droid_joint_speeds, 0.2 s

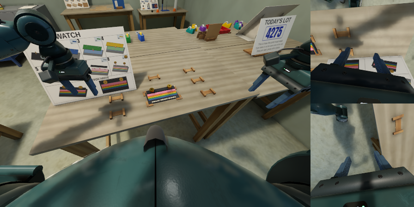R joints 139 81 -125 119 -77 98 116, 350 -372 151, 0 1 -100, 98 19 0, 70. L joints 96 65 -84 118 98 -99 -127, 391 275 130, 0 0 -100, 0 100 0, 70. Torso joints 376. Base. Head 0 52. Camera 105 0 417, 62 0 -78, 0 -100 0

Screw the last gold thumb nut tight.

[-0.01, 0.00, -0.01, -0.01, 0.00, -0.01, -0.01, 0.37, 0.22, 0.62, -0.08, 0.13, 0.09, -0.13, -0.27, 0.37, 0.002, 0.000, 0.000, 0.00, 0.00, 0.00]
